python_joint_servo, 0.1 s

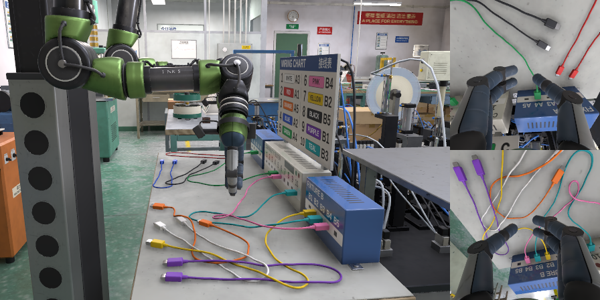R joints -10 -13 105 -40 -98 -83, 373 -240 135, 1 0 -100, 0 100 0, 24, tips 0 -21 145, 12 21 146, -12 20 147. L joints 25 -20 110 -37 -74 -110, 312 396 135, 2 0 -100, 1 100 0, 24, tips 0 21 145, 12 -20 146, -12 -20 147. Torso joints 816. Base. Camera 408 -1016 383, -7 97 -22, 100 7 0
right.servo_j([-0.177, -0.222, 1.828, -0.691, -1.708, -1.451])
right.gripper.move(0.024)
right.move_thumb(0.000, -0.021, 0.145)
right.move_index(0.012, 0.021, 0.146)
right.move_middle(-0.012, 0.020, 0.147)
left.servo_j([0.437, -0.341, 1.921, -0.641, -1.289, -1.918])
left.gripper.move(0.024)
left.move_thumb(0.000, 0.021, 0.145)
left.move_index(0.012, -0.020, 0.146)
left.move_middle(-0.012, -0.020, 0.147)
torso.move(0.816)
base.move(0.000, 0.000, 0.000)

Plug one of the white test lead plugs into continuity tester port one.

right.servo_j([-0.179, -0.207, 1.811, -0.692, -1.711, -1.451])
left.servo_j([0.434, -0.326, 1.905, -0.641, -1.292, -1.917])
base.move(-0.021, -0.003, -0.060)
